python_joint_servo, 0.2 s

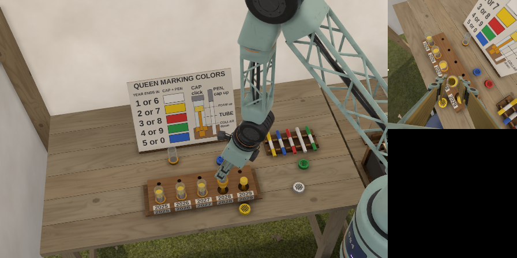R joints 36 39 144 0 -22 0, 502 -338 169, 27 -20 -94, -58 -81 0, 34. Torso joints 290. Base. Camera 656 580 1540, -4 -64 -77, -99 14 -6
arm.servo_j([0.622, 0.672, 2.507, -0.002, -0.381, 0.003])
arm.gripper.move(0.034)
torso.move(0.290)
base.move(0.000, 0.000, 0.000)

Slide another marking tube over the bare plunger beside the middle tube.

arm.servo_j([0.625, 0.690, 2.507, -0.005, -0.398, 0.003])
arm.gripper.move(0.024)
